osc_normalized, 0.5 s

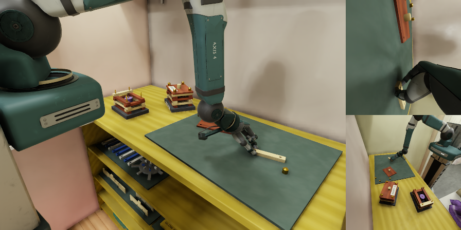R 517 -332 24, 8 -65 -76, 99 11 1, 5, tips 15 33 124, 15 63 125, 6 43 71. Base. Camera -106 -461 424, 72 55 -42, 60 -80 -1

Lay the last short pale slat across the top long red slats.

[0.000, 0.001, 0.189, 0.000, 0.000, 0.000, 1.00, 0.000, 0.000, 0.000, 0.000, 0.000, 0.000, 0.001, 0.001, -0.021, 0.000, 0.000, 0.000]
